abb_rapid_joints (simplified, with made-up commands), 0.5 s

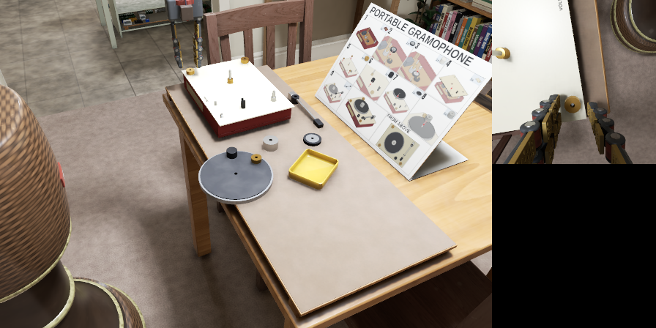R joints -26 29 32 79 0 40 123, 593 273 133, -1 0 -100, -99 13 1, 37. Torso joints 254. Base. Camera 294 -766 658, 32 69 -65, 91 -42 0
MoveAbsJ [-25.8,29.0,31.9,79.1,0.2,40.2,123.0], v10, fine, tool0;
g_MoveTo 36.8;
Set_torso [254.4];
Set_base [0.0,0.0,0.0];

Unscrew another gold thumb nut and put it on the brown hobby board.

MoveAbsJ [-25.7,30.8,32.7,78.3,0.2,38.1,122.9], v50, fine, tool0;
